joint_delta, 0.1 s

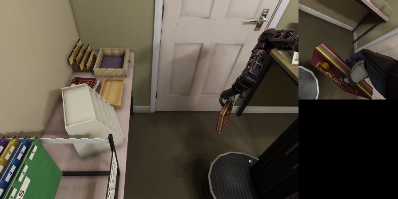R joints -1 72 -56 130 13 -68 99, 245 -264 737, -26 14 -95, 84 -46 -30, 23, tips 12 16 105, 20 53 105, 5 52 105, -8 36 47, -18 35 43. Torso joints 674. Base. Camera 660 471 1466, 3 -71 -70, -100 -8 3

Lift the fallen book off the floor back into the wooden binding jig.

R500499499499501502500485t507546477i496474486m498477486r500500500l501499501 T523 B500500500
